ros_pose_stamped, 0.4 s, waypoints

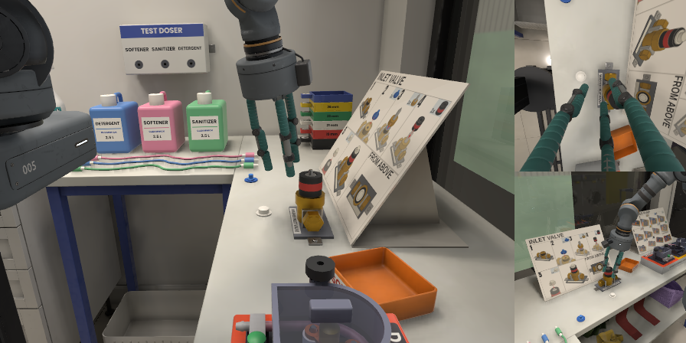R 489 203 115, 17 15 -97, 68 70 23, 49. Camera 464 -437 311, -4 95 -32, 100 3 -2
pose: {position: {x: 0.4888, y: 0.2029, z: 0.1155}, orientation: {x: 0.374, y: 0.920, z: 0.103, w: 0.049}}
gripper: {position: 0.0493}

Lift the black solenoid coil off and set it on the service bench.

pose: {position: {x: 0.5313, y: 0.1821, z: 0.1456}, orientation: {x: 0.411, y: 0.882, z: 0.208, w: 0.104}}
gripper: {position: 0.0619}
